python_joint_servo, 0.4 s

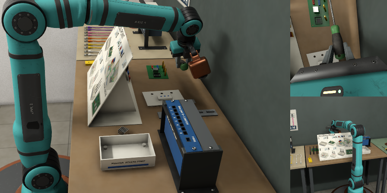R joints -52 -3 102 22 71 90, 373 529 124, -17 36 -92, 70 70 14, 32. Base. Camera 847 -574 660, -43 74 -51, 85 53 5
arm.servo_j([-0.908, -0.045, 1.780, 0.386, 1.237, 1.567])
arm.gripper.move(0.032)
base.move(0.000, 0.000, 0.000)

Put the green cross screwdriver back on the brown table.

arm.servo_j([-1.026, 0.103, 1.743, 0.452, 1.123, 1.615])
arm.gripper.move(0.022)
